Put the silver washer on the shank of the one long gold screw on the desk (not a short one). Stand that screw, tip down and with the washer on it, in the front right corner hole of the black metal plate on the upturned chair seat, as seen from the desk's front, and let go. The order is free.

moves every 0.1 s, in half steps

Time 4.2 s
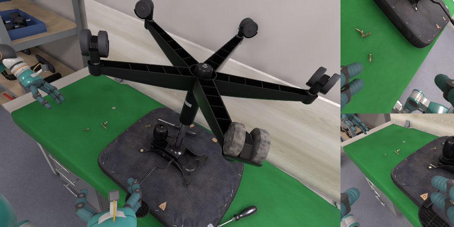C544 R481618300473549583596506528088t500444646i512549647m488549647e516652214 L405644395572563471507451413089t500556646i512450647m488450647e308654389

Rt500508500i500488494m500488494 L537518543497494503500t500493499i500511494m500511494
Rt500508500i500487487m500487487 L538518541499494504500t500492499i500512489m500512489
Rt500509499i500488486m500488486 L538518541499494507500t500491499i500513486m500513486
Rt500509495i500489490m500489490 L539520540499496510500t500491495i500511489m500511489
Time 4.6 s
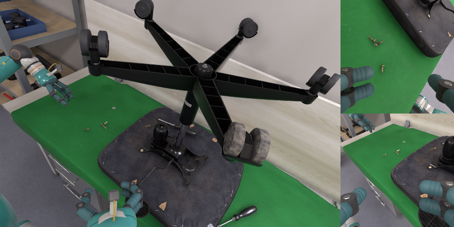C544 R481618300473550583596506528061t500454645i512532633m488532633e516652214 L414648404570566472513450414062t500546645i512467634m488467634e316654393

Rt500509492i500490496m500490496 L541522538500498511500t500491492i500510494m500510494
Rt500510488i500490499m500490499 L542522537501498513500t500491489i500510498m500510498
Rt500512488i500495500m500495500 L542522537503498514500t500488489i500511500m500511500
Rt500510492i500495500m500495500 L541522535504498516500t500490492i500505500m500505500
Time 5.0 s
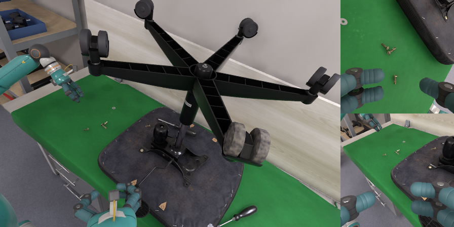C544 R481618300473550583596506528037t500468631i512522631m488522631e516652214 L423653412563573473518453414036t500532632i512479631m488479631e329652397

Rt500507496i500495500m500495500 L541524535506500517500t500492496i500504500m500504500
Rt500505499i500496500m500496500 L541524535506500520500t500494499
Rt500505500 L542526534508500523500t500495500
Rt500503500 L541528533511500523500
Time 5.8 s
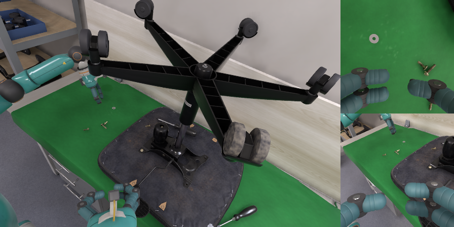C544 R481619300473550583596506528019t500480628i512516630m488516630e516652214 L440665428533593487530476408019t500520629i512484630m488484630e359642400

Rt500502501i500502501m500502501 L537532534520500528500t500499500i500499500m500499500
L534532534521500527500i500497501m500497501
L528526531520500526500
L523522526518500521500
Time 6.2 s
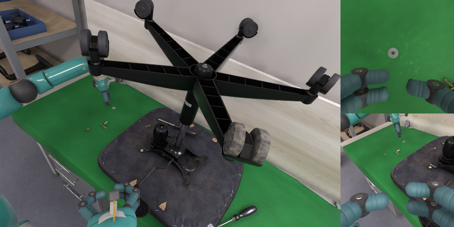C544 R481619300473550583596506528019t500482629i512518631m488518631e516652214 L447672435514599501533496406019t500519629i512483630m488483630e377635396

L517516520516500516500
L511510514511500511500
L507504507507500507500
hold
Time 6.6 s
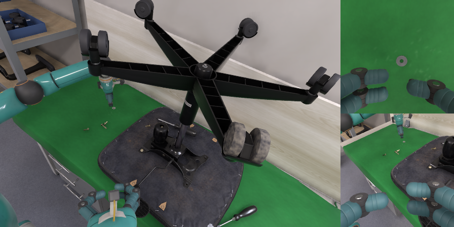C544 R482619300473549583596506528020t500481629i512518631m488518631e516652214 L449674438506600508533505406020t500519629i512483630m488483630e385633392

hold
hold
L506514500
L511528500496498501500
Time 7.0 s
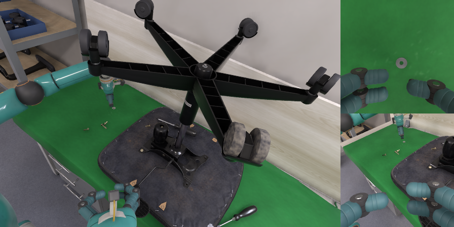C544 R481618300473549583596506528020t500481629i512518631m488518631e516652214 L450676438506600507533505406020t500519629i512483630m488483630e385633392

L511534500
L513530499497500503500
L508530500497500503500
L507528499497500503500
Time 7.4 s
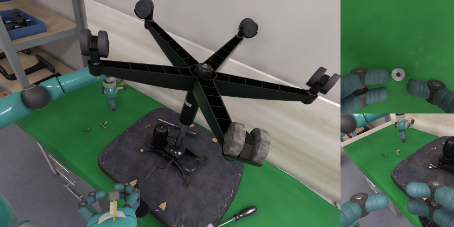C544 R481619300473549583596506528020t500481629i512518631m488518631e516652214 L452682438504600504533503406020t500519629i512483630m488483630e392634388

L504526499497500503500
L503518500
L500514500
L500512500m500499501
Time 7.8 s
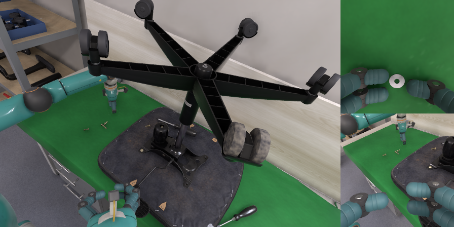C544 R481618300473549583596506528020t500481629i512518631m488518631e516652214 L452685438503600504533502406019t500519628i512483630m488483629e395635386

L500512500499500501500t500500501
L500512500i500499501
Lt500500502
Lt500501502m500499502
Lt500497502i500503501m500502502
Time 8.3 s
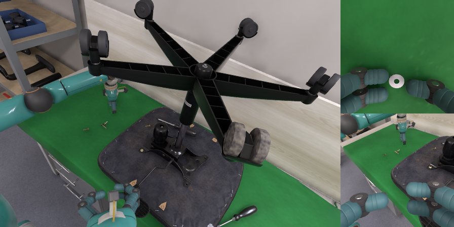C544 R481618300473549583596506528020t500481629i512518631m488518631e516652214 L452685438503600503533502406019t500518629i512482630m488483630e397634385

Lt500496501i500504501m500504501
Li500505501
Lt500502501i500505501m500504501
Li500505500m500504501
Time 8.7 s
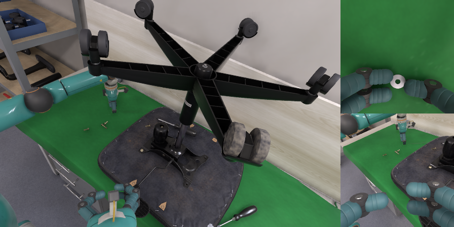C544 R481618300473549583596506528020t500481629i512518631m488518631e516652214 L452685438503600503533502406012t500516629i512488630m488488630e397634385

Li500505500m500504501
Lt500502501i500505500m500504501
Lm500504501
Li500499500m500504501
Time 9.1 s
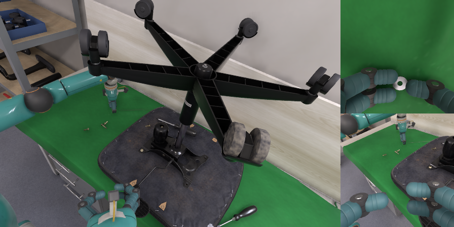C544 R481618300473549583596506528020t500481629i512518631m488518631e516652214 L452685438503600503533502406009t500518628i512492630m488492630e397634385

Lm500504501
Lm500504501
Lm500504501
Lt500497500i500501500m500499500
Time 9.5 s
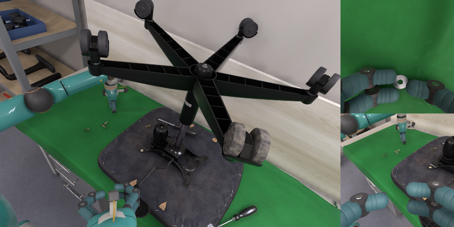C544 R481618300473549583596506528020t500481629i512518631m488518631e516652214 L452685438503600503533502406008t500518628i512491630m488495630e397634384

Lt500495499i500503499m500500499
hold
L499510501m500501500
L500506503
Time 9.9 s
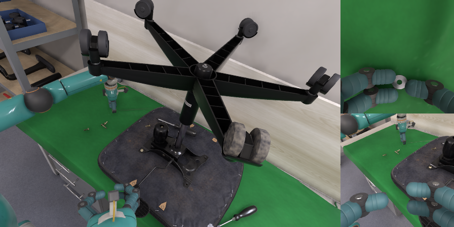C544 R481618300473549583596506528020t500481629i512518631m488518631e516652214 L452685438503600503533502406008t500517628i512490630m488494629e396634385

L500504503
L500500500
R500500500 L500494500501500499500
L499488501
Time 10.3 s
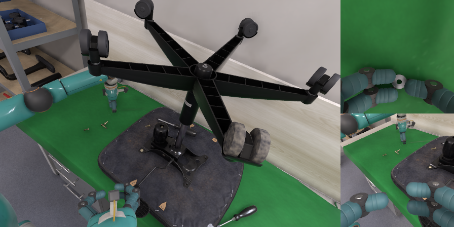C544 R481619300473550583596506528020t500481629i512518631m488518631e516652214 L452685438503600504533502406008t500517629i512490631m488494630e396634385

L497484500503500497500
L499482496
hold
L500496500
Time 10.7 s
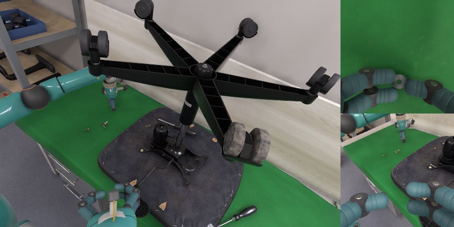C544 R481618300473549583596506528020t500481629i512518631m488518631e516652214 L452682437504600505533503406008t500517629i512490631m488494630e392634388

hold
hold
L499494484504506496500
L494486469508510494500
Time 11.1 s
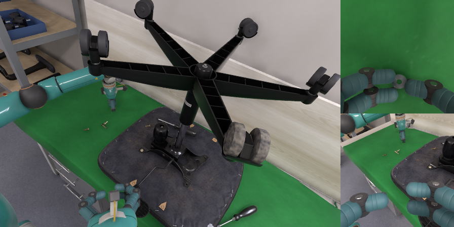C544 R482619300473549583596506528020t500481629i512518631m488518631e516652214 L452681435506600507531505405008t500517629i512490631m488494630e388636390

L489480458510516493500
L490478445511520492500
L487476434513524490500e432528522
L485476419514532492500e438524517
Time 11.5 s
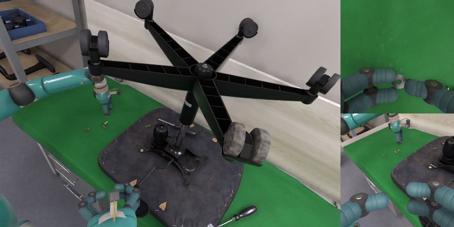C544 R481618300473549583596506528020t500481629i512518631m488518631e516652214 L449676422515598515516513402008t500517629i512490631m488494630e372641397

L482480408513538496500
L482490400507538501500
L483500398499538510500e484490504
L482510400491538517500e497472503
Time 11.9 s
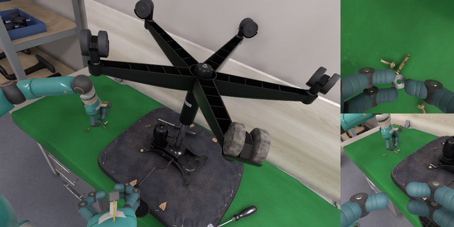C544 R481619300473549583596506528020t500481629i512518631m488518631e516652214 L444674401516598515487517402008t500517629i512490631m488494630e364642399

L485516408487536521500e508462500
L487522419483530523500e517468497
L490524436484524518500e521486496
L493524453487518513500
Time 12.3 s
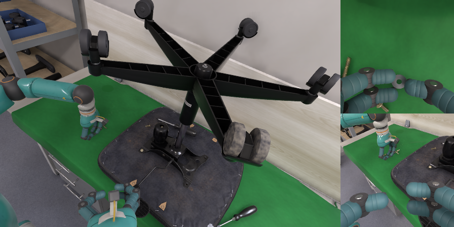C544 R482619300473549583596506528020t500481629i512518631m488518631e516652214 L441680385503600503465504406008t500517629i512490631m488494630e366636399

L494522469491512508500
L497522486494506506500
L500520494
L501516499
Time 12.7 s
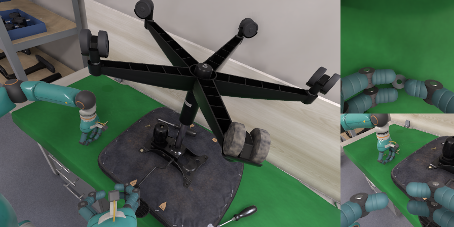C544 R481619300473549583596506528020t500481629i512518631m488518631e516652214 L440684381500600499461499408008t500517629i512490631m488494630e368639398

L500512500
hold
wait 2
L500500500
L500502500t500497499i500503499
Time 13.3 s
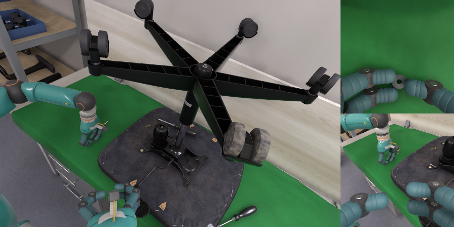C544 R481619300473549583596506528020t500481629i512518631m488518631e516652214 L440685381500600499461499408008t500517629i512490631m488494630e368640398

Lt500499500i500501500m500501500
Lt500501500i500499500m500499500
Lt500503500i500498500m500498500
Lt500504500i500496500m500496500
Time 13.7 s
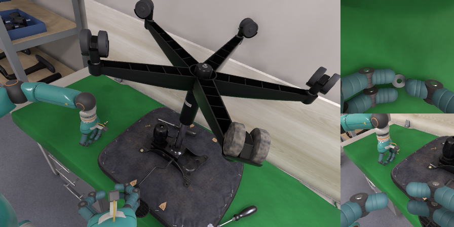C544 R481619300473549583596506528020t500481629i512518631m488518631e516652214 L440685381500600499461499408010t500518629i512489631m488493630e368640398

Li500493500m500490500
Lt500501500
Lt500499500
hold
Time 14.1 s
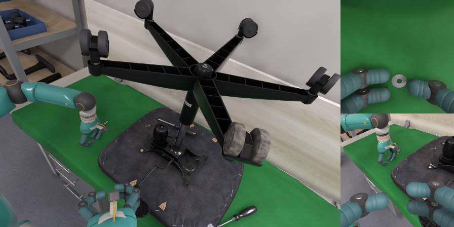C544 R481619300473549583596506528020t500481629i512518631m488518631e516652214 L440685381500600499461499408020t500520629i512483631m488484630e368640398

hold
Lt500499500
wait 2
R500496500 L500496500
R499484499e499484499 L500484500e500488497
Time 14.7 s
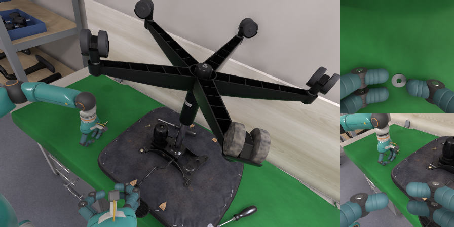C544 R481618300473549583596506528020t500481629i512518631m488518631e517651214 L440685381500600499461499408019t500519629i512482631m488483630e368640398

R499468499e496468496 L500466500501500499500e500472494
R499456499501500499500e497456494 L500454500e500460492
R500448500e500450497 L500448500e501456493
R500450500e501450499 L500450500e501458493
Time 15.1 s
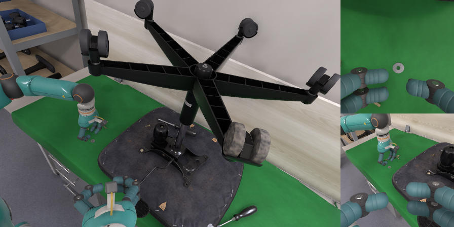C544 R481607300473549583596505528020t500481629i512518631m488518631e516642213 L440674381501600500461500408019t500519629i512482631m488483630e368632397

R500458500e499458499 L500458500e500460494
R500460500e497460497 L499460501e499462493
R500460500e497458494 L500460500e499460493
R500458500e497456494 L500458500e499456493
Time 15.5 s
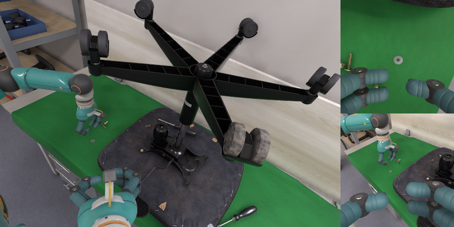C544 R481598300473549583596505528020t500481629i512518631m488518631e516632213 L440665382501600500461500408019t500519629i512482631m488483630e367623395

R501460501e497458497 L500462500e499456493
R501468501e494466494 L500472500e499462493
R501484501499500501500 L500488500e500478494
R501498501 L500498500499500501500
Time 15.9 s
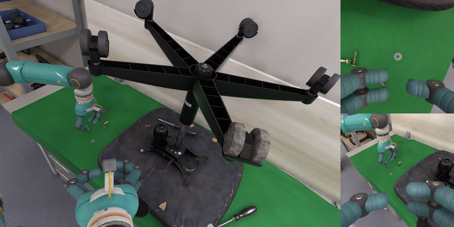C544 R481593300473550582596506528020t500481629i512518631m488518631e515625212 L440660382500600500461500408019t500519629i512482631m488483630e367615394

hold
hold
hold
hold
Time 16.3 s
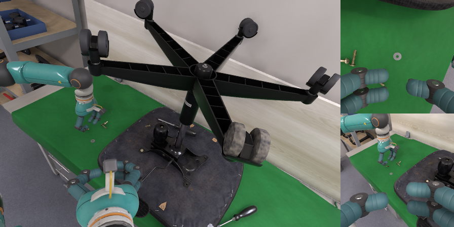C544 R481593300473550583596506528020t500481629i512518631m488518631e515625212 L440660382500600499461499408019t500519629i512482631m488483630e367615394

R524516507500504511500 L484496513506500497500
R549536516499508524500 L467494527508500494500
R562562534494508534500 L456494535510500493500
R564582552490506541500 L452494539513500493500
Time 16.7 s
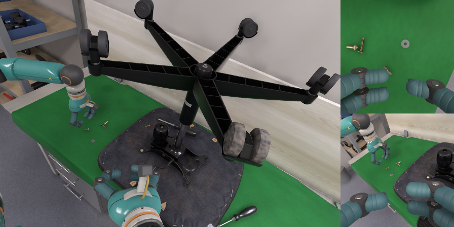C544 R492603306467546582594525523020t500481629i512518631m488518631e513633210 L433659388504600506462507408019t500519629i512482631m488483630e359615396

R549592569487502538500 L448494544513500493500
R528592579483498531500 L443492548514500492500
R507584586482494524500 L440492548514498492500
R491574590480490520500e534462554 L442492547514498492500
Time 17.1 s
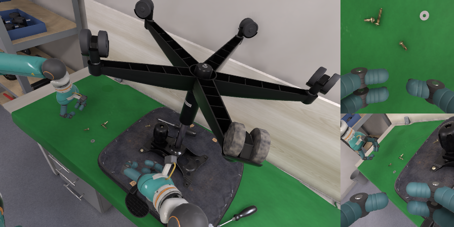C544 R496622323453547575584549522020t500481629i512518631m488518631e514634213 L421657398511598517463519409019t500519629i512482631m488483630e343613397

R479560586480490514500e537456565 L446494545514500492500
R470548581482490510500 L449492545513500493500
R463536573482488507500e529470584 L452492539511500494500
R457528571482488504500e524498598 L457494534511500494500
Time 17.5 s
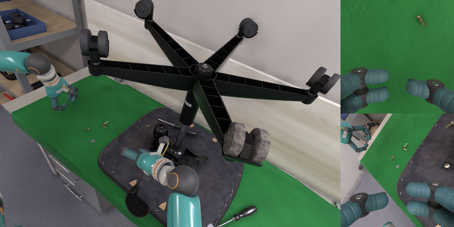C544 R489633340443554562578559521020t500481629i512518631m488518631e522626229 L410656407516595526464530411019t500519629i512482631m488483630e328611395

R449522571482488501500e518512609 L462496532511500494500
R439520572480484497500e511512622 L462496532510500493500
R429518573479482493500e501508634 L466494528508500494500
R423524571477482489500 L482496516
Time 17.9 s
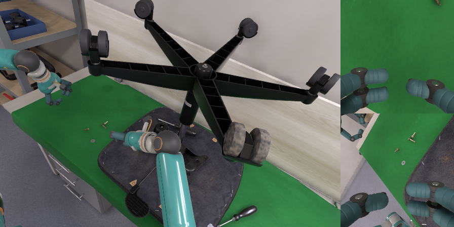C544 R475638355438564546578560521020t500481629i512518631m488518631e524629256 L403655414520593532466537414019t500519629i512482631m488483630e317609392

R421534568476482484500 L496500504
R416542563477480480500
R414548558479480476500
R415552554479478470500
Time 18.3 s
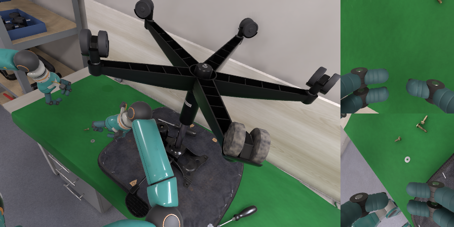C544 R457648368445580524583550523020t500481629i512518631m488518631e517628285 L403655414520593532466537414019t500519629i512482631m488483630e317608392

R416560549479478462500
R421570545480478452500
R431574541482478448500
R450570535487482448500
